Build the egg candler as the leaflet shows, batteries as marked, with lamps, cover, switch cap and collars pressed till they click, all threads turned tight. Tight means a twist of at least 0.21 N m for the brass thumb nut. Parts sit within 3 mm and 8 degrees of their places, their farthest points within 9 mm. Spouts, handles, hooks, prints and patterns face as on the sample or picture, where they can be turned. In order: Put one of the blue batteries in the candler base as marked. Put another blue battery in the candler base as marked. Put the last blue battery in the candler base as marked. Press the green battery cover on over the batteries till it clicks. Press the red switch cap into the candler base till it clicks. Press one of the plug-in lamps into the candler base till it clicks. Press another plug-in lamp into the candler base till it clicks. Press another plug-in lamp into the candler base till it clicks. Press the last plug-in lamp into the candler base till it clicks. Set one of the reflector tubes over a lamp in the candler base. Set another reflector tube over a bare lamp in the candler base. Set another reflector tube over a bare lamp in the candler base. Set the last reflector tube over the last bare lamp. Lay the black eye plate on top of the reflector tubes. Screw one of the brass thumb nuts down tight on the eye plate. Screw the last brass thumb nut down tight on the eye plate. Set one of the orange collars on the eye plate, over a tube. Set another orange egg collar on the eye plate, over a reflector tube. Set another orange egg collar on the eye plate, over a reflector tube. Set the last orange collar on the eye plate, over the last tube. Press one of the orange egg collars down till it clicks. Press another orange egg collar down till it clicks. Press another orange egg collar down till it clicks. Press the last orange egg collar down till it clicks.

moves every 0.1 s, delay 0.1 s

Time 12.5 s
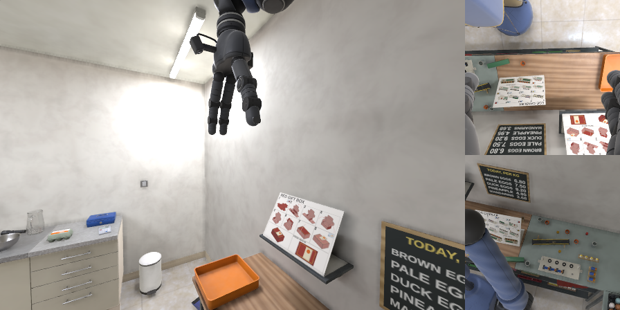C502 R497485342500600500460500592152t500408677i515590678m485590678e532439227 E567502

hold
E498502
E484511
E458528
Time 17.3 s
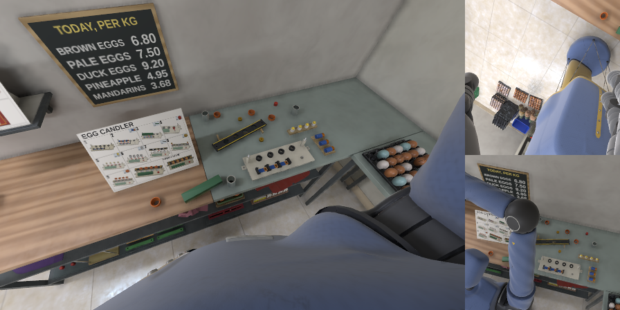C556 R398489282486594469576530557152t500408677i515590678m485590678e537419300 E486556

R524525529499542489500e518506518
R525526530500540489500
R527526530500539489500
R528525528500538489500e515505512
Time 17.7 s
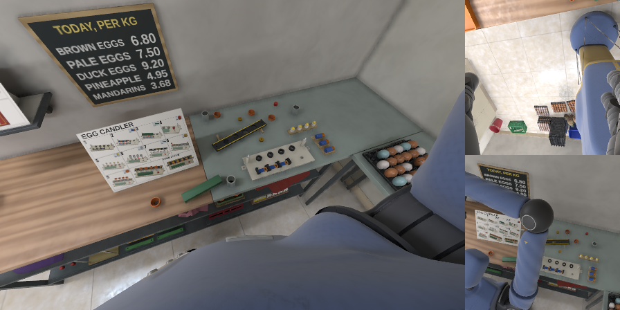C556 R409502298484596477599515493152t500408677i515590678m485590678e548422309 E486556

R530524527501536489500e514505512
R530522526502534490500e513505511
R531521524503532491500e513504509
R531520522503530491500e512504508
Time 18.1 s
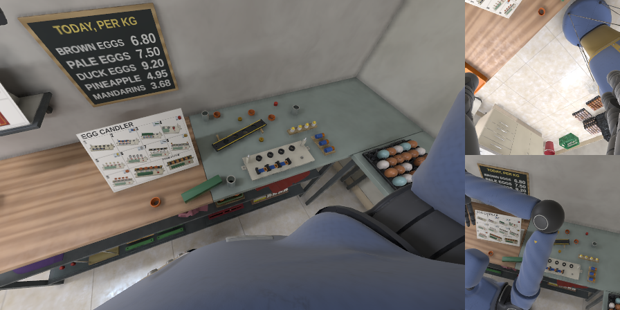C556 R423512311487598484582502443152t500408677i515590678m485590678e555425316 E486556

R530518520503528492500e510504507
R528516518504526493500e510504507
R526514516504523493500e508504506
R525512513503521494500e507503505
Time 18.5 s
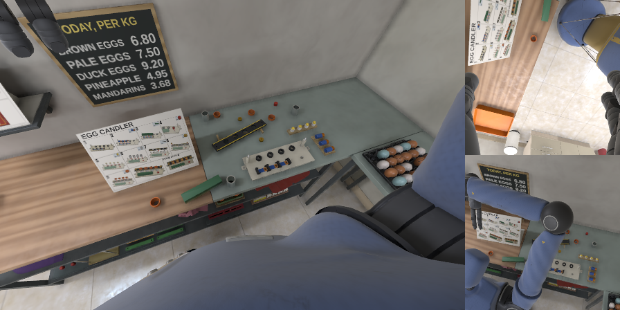C556 R436520320492599492553498415152t500408677i515590678m485590678e560427320 E486556

R522510511503518495500e507503505
R519508510503515495500e505503504
R516507507503513496500e503503503
R513506505503511497500e503502503
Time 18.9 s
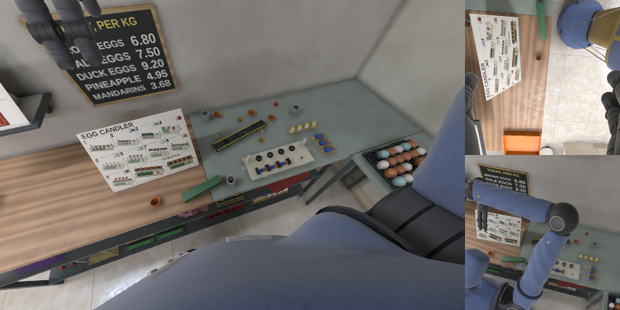C556 R446525326497600497529498404152t500408677i515590678m485590678e563429322 E486556

R510503504502508497500e502501502
R506502502501504498500e500501502
R502501500501502499500
hold
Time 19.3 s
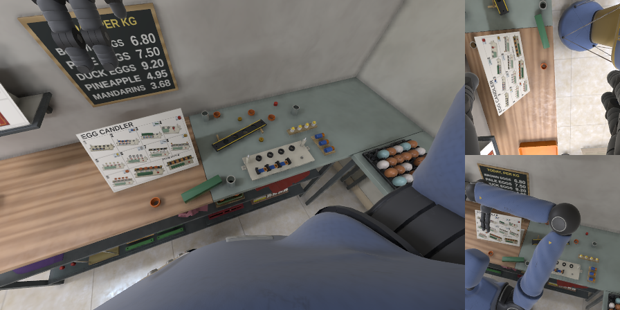C556 R450527328500600500519500402152t500408677i515590678m485590678e564429323 E486556

hold
hold
hold
R498499497
R497498496
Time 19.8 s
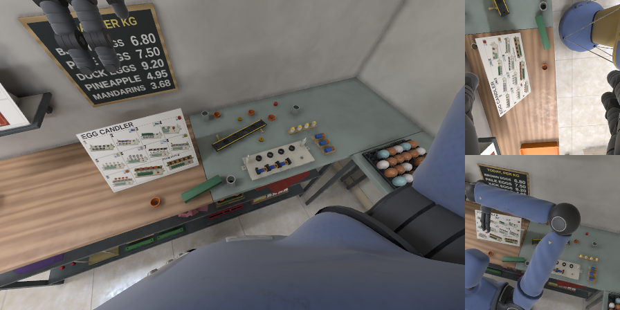C556 R450527328500600500519500402152t500408677i515590678m485590678e564429323 E486556

hold
hold
hold
R507506502t500504500i500496500m500496500
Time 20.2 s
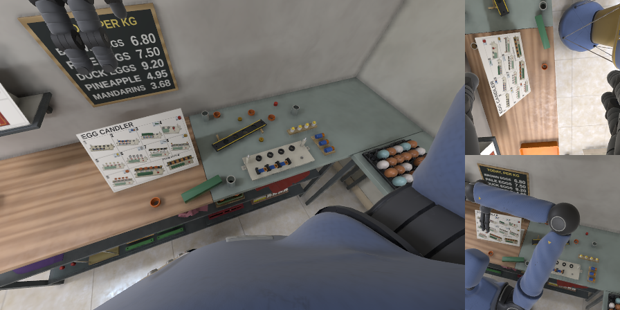C556 R449526328500600500519500402152t500408677i515590678m485590678e564429322 E486556

R517514507t500512500i500488500m500488500
R528523513499499500500
R536529516t500510499i500489499m500490499e531516517
R540532518499499499500t500508499i500490499m500490499e533517516
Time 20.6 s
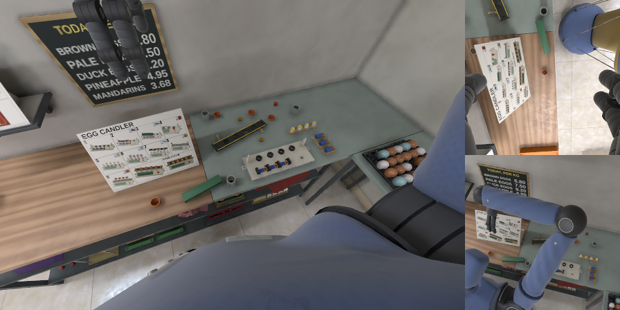C556 R461536333500600499520499402135t500420677i515577678m485578678e574434328 E486556

R540533517t500507500i500489500m500489500e533518516
R539533517499500499500t500506500i500488500m500488500e534520515
R539533517499500499500t500506500i500487500m500487500e534521514
R540533518499499499500t500507500i500488500m500488500e534521513
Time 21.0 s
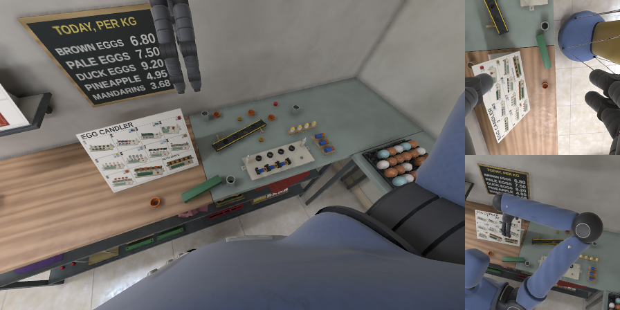C556 R478550341500600497520497402112t500429677i515563678m485564678e588442334 E486556

R540532518499499499500t500508500i500488500m500488500e534521511
R540533518t500508500i500488500m500488500e534523510
R539533518499499499500t500509500i500488500m500488500e533524509
R540533517t500509500i500488500m500488500e532524509
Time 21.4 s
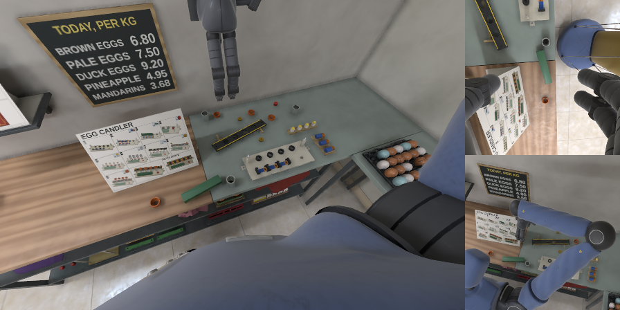C556 R495565350501600495522495402089t500438677i515549678m485549678e602451339 E486556

R540533518t500510500i500488500m500488500e533525508
R540533518500499499500t500510500i500488500m500488500e532526507
R540533518499499499500t500510500i500488500m500488500e532527505
R540532518t500512500i500489500m500488500e531527504
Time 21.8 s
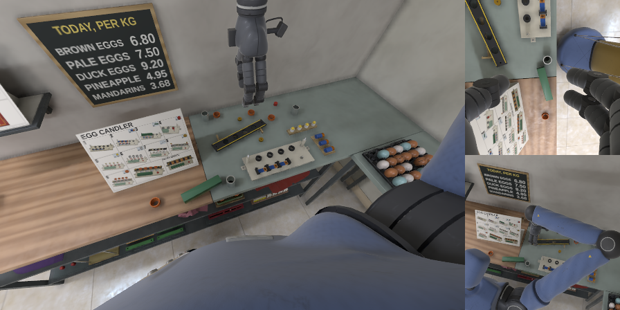C556 R512579358501600493523493403063t500450677i515535678m485536678e615462341 E486556

R540533518500500499500t500512500i500495500m500495500e531528503
R540533518500499499500t500512500i500496500m500495500e530528502
R540533518499499499500t500512500m500498500e529529501
R539532518t500503499i500497499m500497499e528528500
